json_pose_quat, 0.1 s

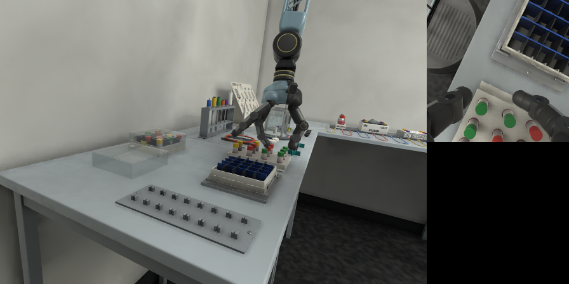R 472 -89 92, -9 24 -97, 92 40 1, 52, tips 0 -46 176, 30 125 156, 0 29 178, -30 124 157. Camera 352 608 235, 41 -88 -23, -89 -44 9
{"arm": {"position": [0.472, -0.089, 0.092], "rotation": [0.105, -0.544, -0.829, -0.075], "gripper": 0.052, "thumb": [0.000, -0.046, 0.176], "index": [0.030, 0.125, 0.156], "middle": [0.000, 0.029, 0.178], "ring": [-0.030, 0.124, 0.157]}}

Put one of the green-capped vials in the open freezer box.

{"arm": {"position": [0.469, -0.098, 0.093], "rotation": [0.070, -0.529, -0.844, -0.042], "gripper": 0.038, "thumb": [0.000, -0.034, 0.176], "middle": [0.000, 0.025, 0.178], "ring": [-0.030, 0.125, 0.157]}}
